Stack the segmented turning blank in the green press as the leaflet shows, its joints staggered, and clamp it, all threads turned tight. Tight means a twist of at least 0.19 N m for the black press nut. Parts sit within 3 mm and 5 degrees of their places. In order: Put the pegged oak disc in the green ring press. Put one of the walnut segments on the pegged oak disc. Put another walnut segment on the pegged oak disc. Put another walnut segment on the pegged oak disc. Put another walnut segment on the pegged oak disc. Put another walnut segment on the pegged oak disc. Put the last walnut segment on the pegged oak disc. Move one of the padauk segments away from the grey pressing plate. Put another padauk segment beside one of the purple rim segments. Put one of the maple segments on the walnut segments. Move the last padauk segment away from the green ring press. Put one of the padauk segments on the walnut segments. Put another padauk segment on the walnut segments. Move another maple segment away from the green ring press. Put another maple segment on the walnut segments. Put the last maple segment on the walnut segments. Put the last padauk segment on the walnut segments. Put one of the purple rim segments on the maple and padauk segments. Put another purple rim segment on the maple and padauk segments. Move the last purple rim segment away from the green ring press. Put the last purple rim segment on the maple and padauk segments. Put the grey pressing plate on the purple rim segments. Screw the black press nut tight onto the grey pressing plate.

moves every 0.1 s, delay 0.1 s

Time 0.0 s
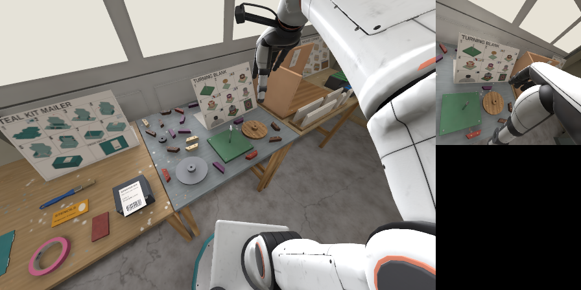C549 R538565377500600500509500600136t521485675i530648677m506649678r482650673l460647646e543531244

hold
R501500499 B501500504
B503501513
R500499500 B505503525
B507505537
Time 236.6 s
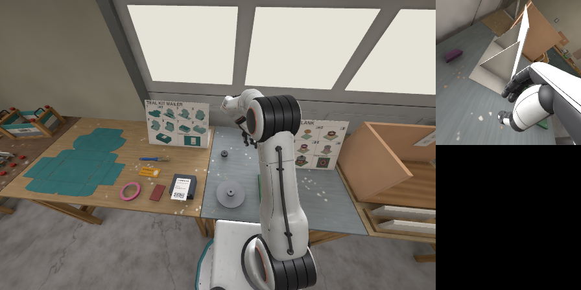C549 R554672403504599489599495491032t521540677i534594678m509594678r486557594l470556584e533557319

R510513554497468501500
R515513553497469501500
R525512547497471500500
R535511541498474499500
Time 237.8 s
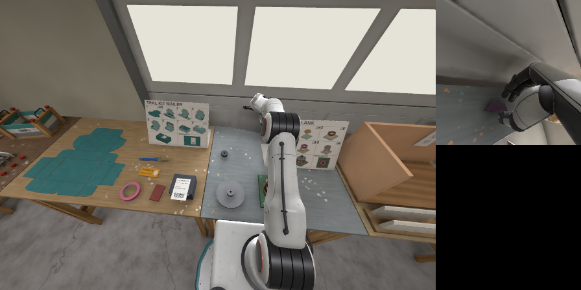C550 R591684446518596481567502574032t521540677i534593678m509593678r486557594l470556584e551580335

hold
hold
R502505499501499499500t500495500i500505500m500505500
R504511499t500493500i500507500m500507500
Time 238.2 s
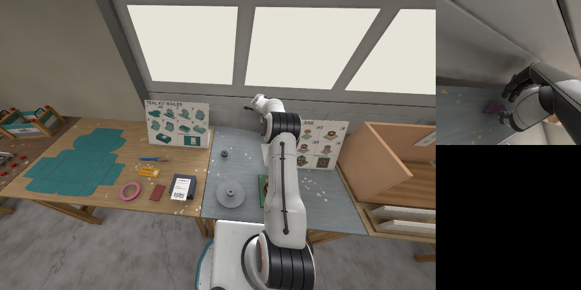C549 R592685447519597483567500574035t521538677i534594678m509595678r486557594l470556584e551580335

R503512498
R501510499
R500512499
R500516499
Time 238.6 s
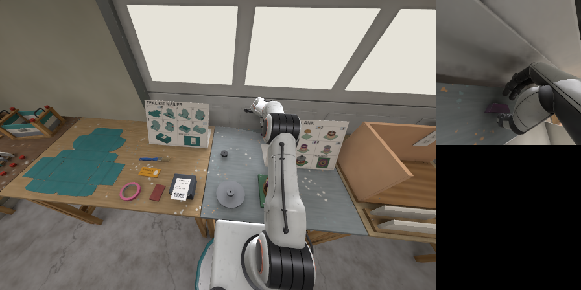C549 R592691447520597483567500575046t521533677i534600678m509600678r486557594l470556584e552583336

R500514499
R500509499
R500504499
Ri500501500
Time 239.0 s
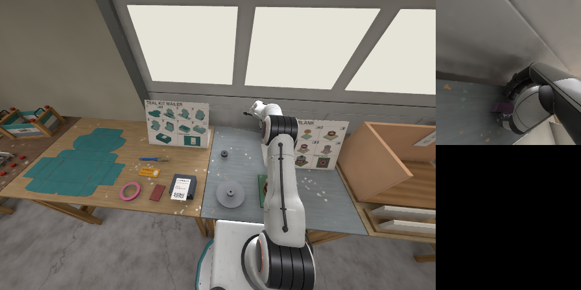C549 R592695447520597483567499575045t521533677i534599678m509600678r486557594l470556584e552585337

R500503498
Ri500502500
Rt500504500i500499501m500497500
Rt500510500i500493501m500491500
Rt500513500i501489501m500488500
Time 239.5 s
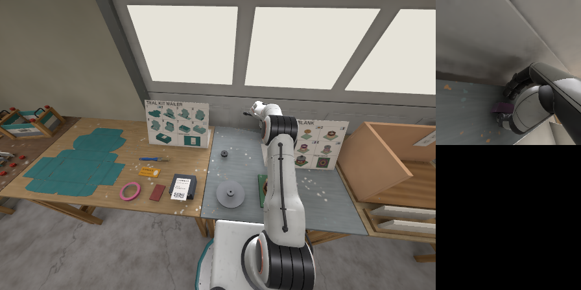C549 R592695447520597484567499575042t521535677i533598678m509598678r486557594l470556584e552585337

R500503497t500512500i501486500m500487500
Rt500503499i500495498m499498499
Rt501507498i499495498m499497498r500501497l500500498
Rt501512496i499495498m499495497r500500496l501500496
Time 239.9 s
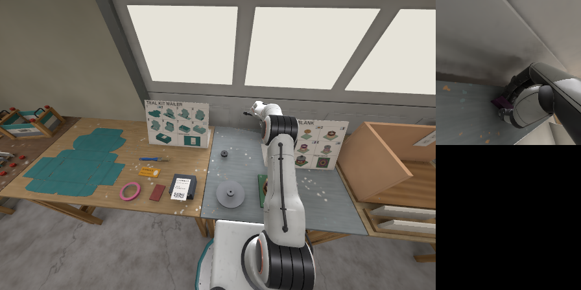C549 R592695447520597484567499575021t522546677i534589678m509588678r486557594l470556584e552585337

Rt501513496i499493498r500500496
R498501497i499492498m500494498r500500496l501501496
R490494495r500500496l501501496
R480486492r500501496
